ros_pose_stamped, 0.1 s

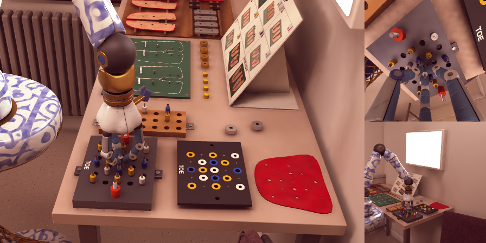R 398 -112 50, 0 0 -100, 47 -88 0, 7, tips 0 -11 146, 9 5 147, -11 6 147. Base. Camera 513 -882 702, 1 81 -58, 100 1 4
pose: {position: {x: 0.3982, y: -0.1119, z: 0.0501}, orientation: {x: -0.971, y: -0.240, z: 0.000, w: 0.001}}
gripper: {position: 0.0069}
thumb: {thumb_x: 0.0000, thumb_y: -0.0115, thumb_z: 0.1460}
index: {index_x: 0.0094, index_y: 0.0049, index_z: 0.1466}
middle: {middle_x: -0.0108, middle_y: 0.0059, middle_z: 0.1465}
base: {forward: 0.0000, left: 0.0000, turn_left: 0.000}

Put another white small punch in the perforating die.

pose: {position: {x: 0.3982, y: -0.1118, z: 0.0449}, orientation: {x: -0.971, y: -0.240, z: -0.001, w: 0.001}}
gripper: {position: 0.0000}
thumb: {thumb_x: 0.0000, thumb_y: -0.0034, thumb_z: 0.1420}
index: {index_x: -0.0028, index_y: -0.0016, index_z: 0.1394}
middle: {middle_x: 0.0013, middle_y: -0.0007, middle_z: 0.1401}
base: {forward: -0.0001, left: 0.0000, turn_left: 0.000}
